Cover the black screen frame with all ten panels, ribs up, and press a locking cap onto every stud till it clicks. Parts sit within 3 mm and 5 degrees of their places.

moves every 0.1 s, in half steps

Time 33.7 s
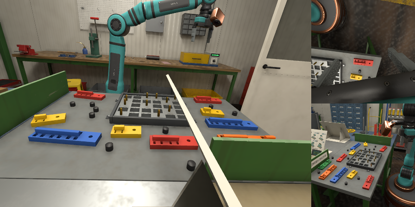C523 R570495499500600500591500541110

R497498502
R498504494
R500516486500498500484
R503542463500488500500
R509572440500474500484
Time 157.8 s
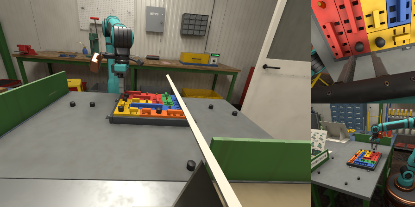C523 R463556415499600500505500400037

R355486458
R348502456500500500500
R362526461
R384548467
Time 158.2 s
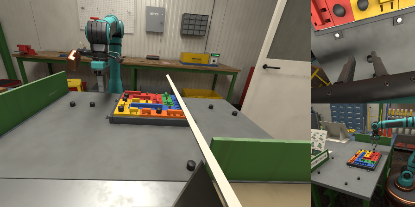C523 R442555409500600500505500400037

R422558480
R456554490
R482536496498500501500
R493520500
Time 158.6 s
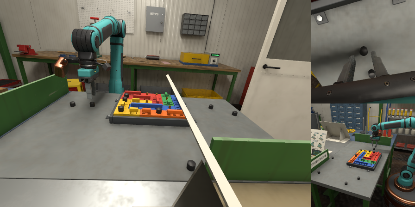C523 R432563406500600500505500400037

R498508501
hold
hold
hold
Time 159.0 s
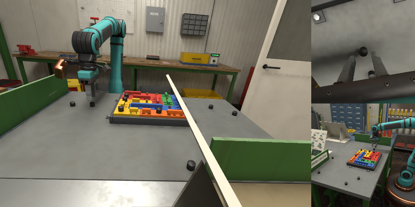C523 R432564406500600500505500400037

R500512500
R500526500
R500540500
R500546503
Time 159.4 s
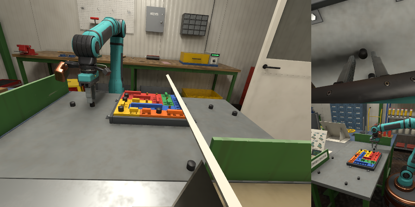C523 R432568406500600500505500400037

R500540503
R500528503
R501516502
hold
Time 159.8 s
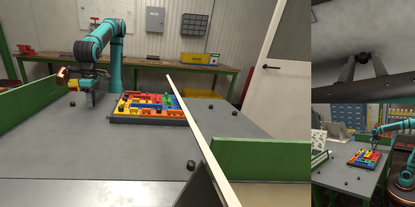C523 R432573406500600500505500400037

hold
R498500501500500500463
hold
hold
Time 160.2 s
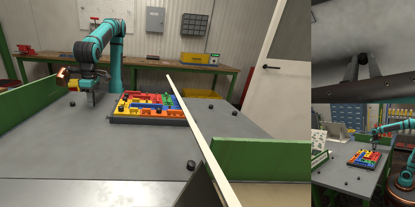C523 R432573406500600500505500400021

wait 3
R501484502
R501464502
R505428504
R517400503
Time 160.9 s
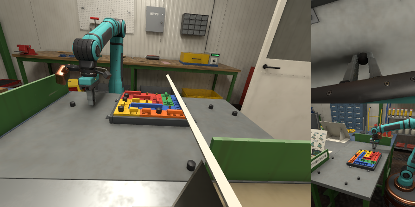C523 R432569406500600500505500400021

R551394503
R590404502
R629434502
R652460503
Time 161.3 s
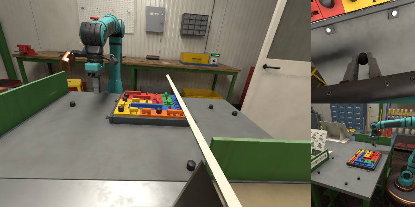C523 R443555406499600500504500400021

R664482503
R670492504
R672498503
R672502503
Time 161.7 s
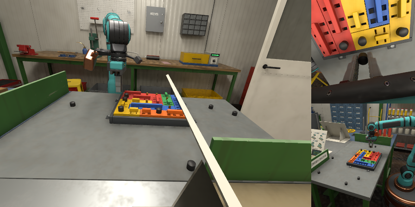C523 R467553406499600500504500400021

R664510503
R650518504
R616526504
R578530503
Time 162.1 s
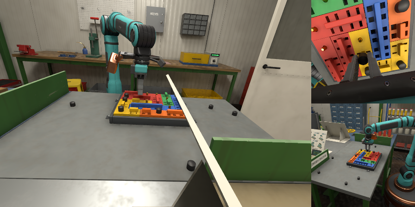C523 R490555406499600500505500400021

R544524503
hold
hold
hold
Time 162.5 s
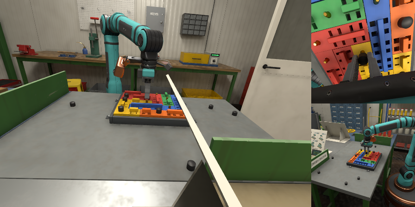C523 R495558406500600500505500400021

hold
R500506503
R500512503
R500522503
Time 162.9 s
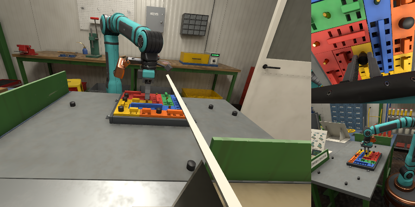C523 R496559406500600500505500400021

R498526501
R498526501
R500524500
R498524501
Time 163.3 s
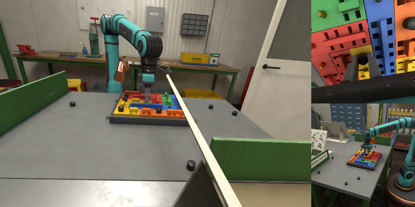C523 R496563406500600500505500400021

R500522503
R500520503
R501518502
R501506502
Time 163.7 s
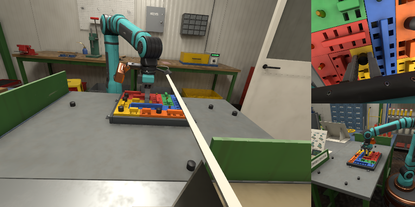C523 R495564406500600499505499400021

R501492502
R501488502
hold
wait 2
R501488502498502501516
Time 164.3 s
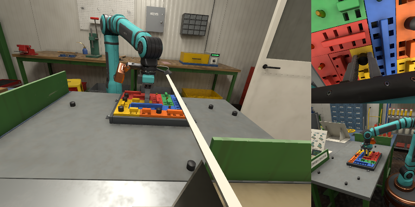C523 R495564406500600500505500400021

hold
hold
R498498501500500500500
hold
hold
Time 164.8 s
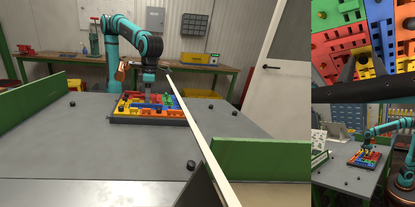C523 R496563406499600499504499400037

hold
R498482501
R504466502
R536450509
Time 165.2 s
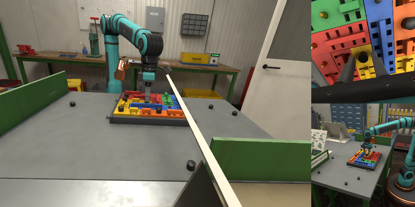C523 R496560406499600499504500400037

R573444517
R616456525
R645472532
R662486535
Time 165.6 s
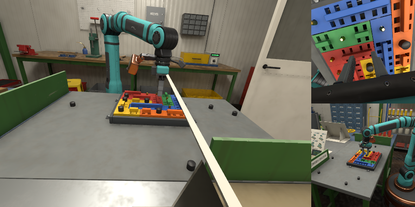C523 R512554409499600499504499400037

R669494537
R672496538
R673498539
R674500538
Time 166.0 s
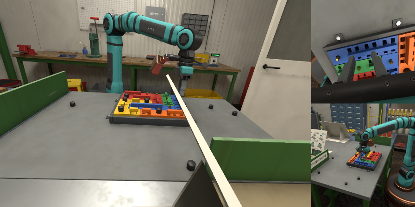C523 R538554414498600499504499400037

R674500538
R674502538
R672508538502500496500
R655528535
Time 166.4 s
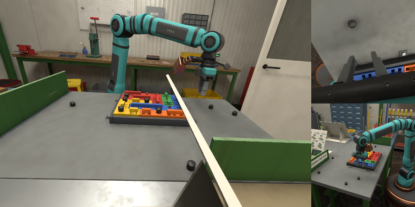C523 R564554420499600499504499400037

R633548528
R590558519
R550556511
R519538506
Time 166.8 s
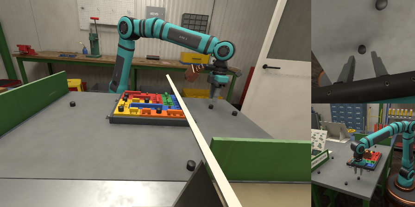C523 R578563423499600500504500400037

hold
hold
hold
R498500501
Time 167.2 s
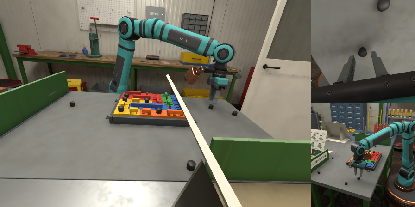C523 R578564423500600500504500400037

hold
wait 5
R496510501
R496524501
R496538501
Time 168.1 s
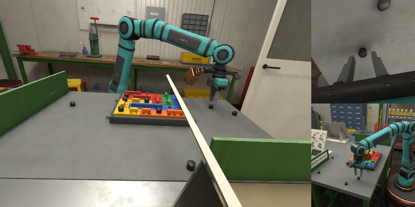C523 R578566423500600500504500400037

R497544502
R497538502
R498528501
hold
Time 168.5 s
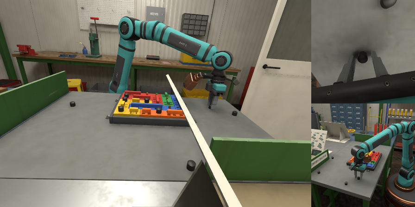C523 R578572423500600500504500400037

hold
hold
R496498501500500500463
hold
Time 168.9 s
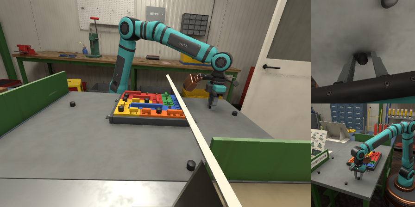C523 R578573423500600500504500400031

hold
R498498501
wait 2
R498480501
R496456501
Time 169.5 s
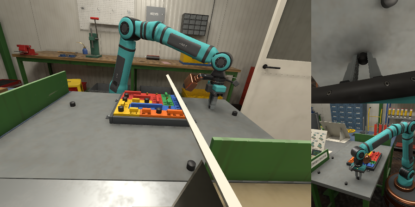C523 R578573423500600500504500400021

R485414503
R466384507
R421388517
R378408525
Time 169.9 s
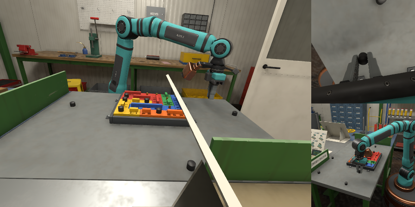C523 R572558424500600500504500400021

R341444535
R324470539
R320494540
R327510537
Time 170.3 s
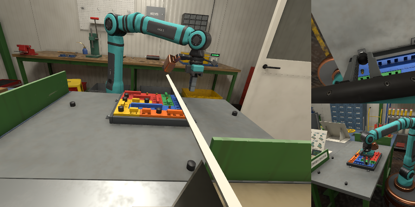C523 R547553429501600500504500400021

R362524530
R402530521
R445526512
hold
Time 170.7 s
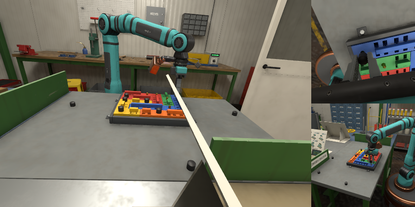C523 R532557432500600500504500400021

hold
hold
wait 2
R498506501
R498514501503500500500
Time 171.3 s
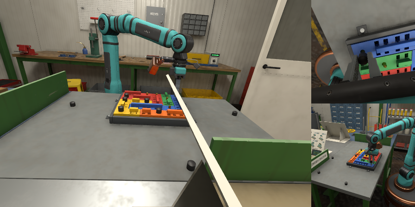C523 R532558433500600500504500400021

R498522501
R498526501
R497526502
R497526502
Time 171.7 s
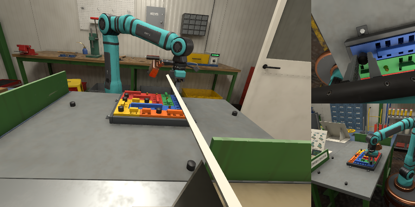C523 R532562433499600501504501400021

R498524501
R498522501
R498518501
hold
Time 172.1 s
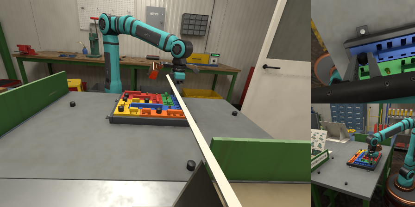C523 R532564433500600501504501400021

R498504501
R498492501
R498490501
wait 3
R498490501500500500516
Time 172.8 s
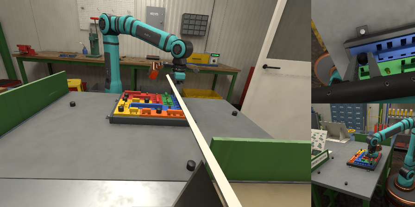C523 R532564433499600501504501400021

hold
hold
hold
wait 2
R497482502
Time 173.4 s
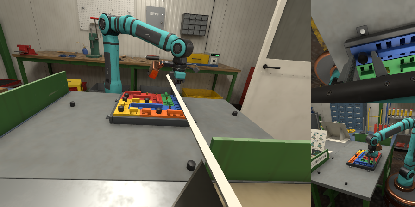C523 R532563433499600501504501400037

R504464499
R535448487
R576444473
R617458458
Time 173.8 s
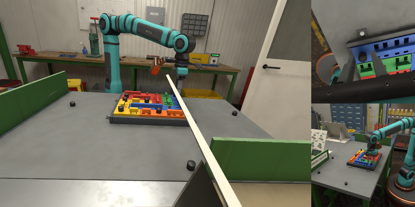C523 R535557431499600501504501400037

R648474449
R663488446
R669494444
R670498443499498498500
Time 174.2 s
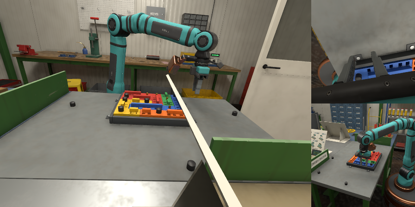C523 R558554423499600501504501400037

R669498441
R669500441498500497500
R668506442
R655526446
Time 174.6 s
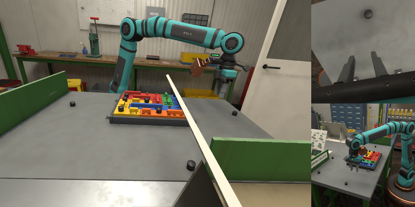C523 R584554414499600501504501400037

R634546454499500498500
R593558468
R552556483
R520538493
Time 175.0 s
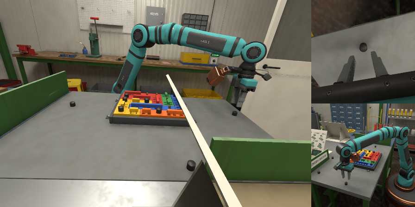C523 R601562408499600500504500400037

R503520498
hold
hold
hold
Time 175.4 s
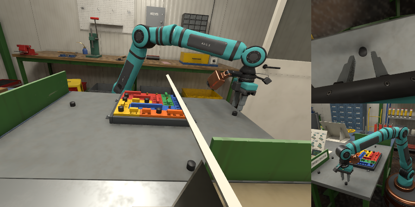C523 R602564408500600500504500400037

hold
R498510501
R498524501
R498538501
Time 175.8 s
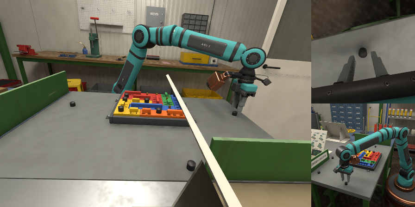C523 R602567408500600500504500400037

R498544501
R498538501
R497526502
R497514502
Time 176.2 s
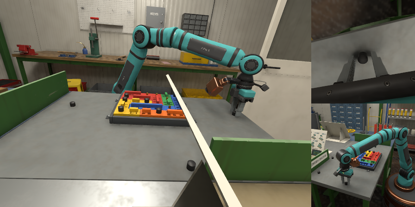C523 R602573408500600500504500400037

hold
hold
R498498501500500500463
hold
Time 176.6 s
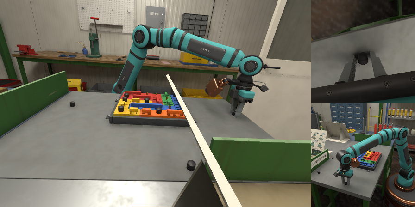C523 R602573408500600500504500400023

hold
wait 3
R497482500
R496460501
R489422498
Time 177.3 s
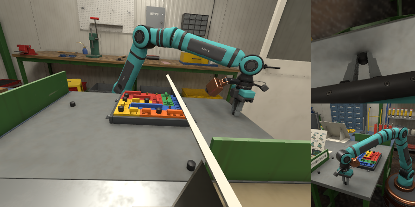C523 R602572408499600500504500400021

R476392497
R437388491
R394404485
R356436477
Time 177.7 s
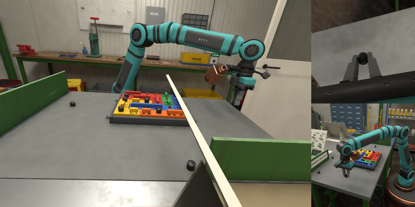C523 R595557407500600500505500400021

R335464475
R327484474
R324492473498500501500
R321496473
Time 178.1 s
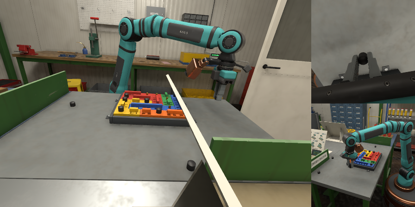C523 R571553403500600500505500400021

R321496473
R318498472
R321500473
R327506474
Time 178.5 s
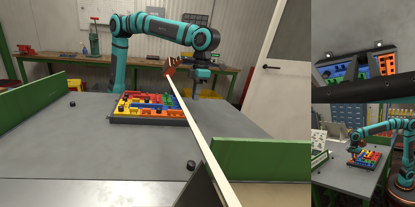C523 R548553399500600500505500400021

R341512476
R374522482
R413528488
R451524493
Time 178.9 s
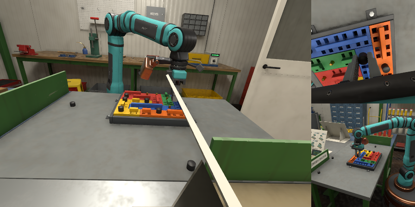C523 R523556395500600500505500400021

hold
hold
hold
hold
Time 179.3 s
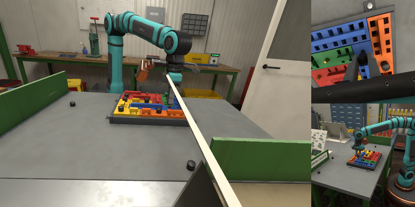C523 R521558395500600500505500400021

hold
R498506501
R498514501501500502500
R498522501
R498526501
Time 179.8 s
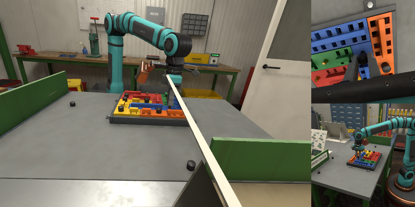C523 R521560395499600500505500400021

R498528501
R498526501
R498524501
R498522501
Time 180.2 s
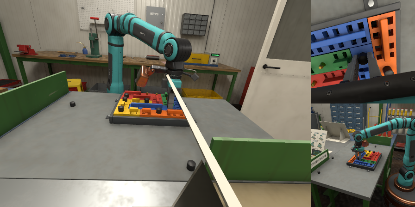C523 R521564395499600500505500400021

R498518501
hold
R498506501
R498492501
R498490501
hold
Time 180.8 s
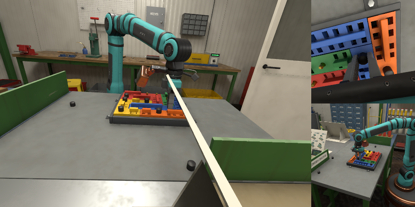C523 R521564395499600500505500400021

hold
hold
R498490501500500500516
hold
hold
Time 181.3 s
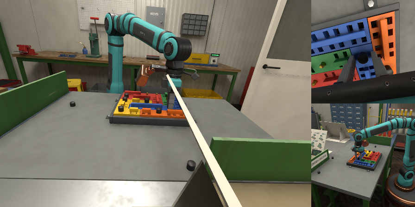C523 R521563395499600500505500400037

R498498501
hold
hold
R498482501
R499466496499500498496
